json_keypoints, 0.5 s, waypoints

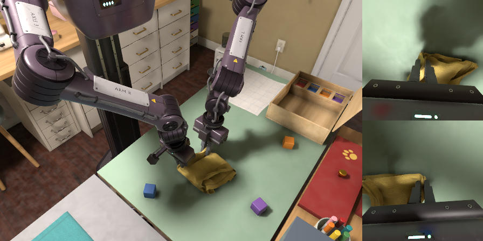R 433 -29 23, -2 18 -98, -99 -13 0, 6. L 451 71 25, 3 -17 -98, 99 13 0, 10. Base. Camera 832 -352 759, -54 44 -72, 64 77 -1
{"right": {"points": [435.8, -50.2, 141.0, 446.4, -26.9, 23.1, 420.2, -30.4, 23.0]}, "left": {"points": [447.7, 91.8, 143.5, 465.6, 73.4, 25.4, 436.2, 69.4, 25.3]}, "base": [0.0, 0.0, 0.000]}

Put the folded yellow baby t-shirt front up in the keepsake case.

{"right": {"points": [444.5, -49.0, 160.0, 454.3, -26.5, 41.9, 429.1, -29.8, 41.9]}, "left": {"points": [451.5, 91.4, 159.2, 467.2, 74.1, 40.8, 441.8, 70.6, 40.8]}, "base": [0.6, 0.1, 0.000]}
